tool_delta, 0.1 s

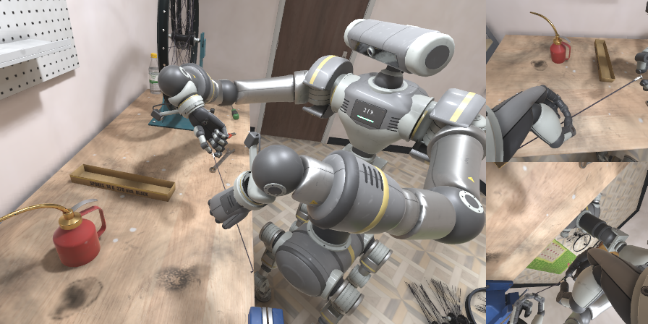R -25 317 510, 37 33 -87, 61 62 50, 5, tips 14 27 91, 15 52 92, 5 37 62, -8 34 55, -18 33 50. L 22 368 398, 20 74 64, 86 -45 25, 0, tips 15 -33 90, 17 -43 92, 5 -37 57, -8 -34 51, -18 -34 47. Camera 1413, 7 54 84, 99 -13 0

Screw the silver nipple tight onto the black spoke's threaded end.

R501501499500501447501t500500500i500499500m500500500l500500500 L500500500t500497499i500502499r500500500l500500500
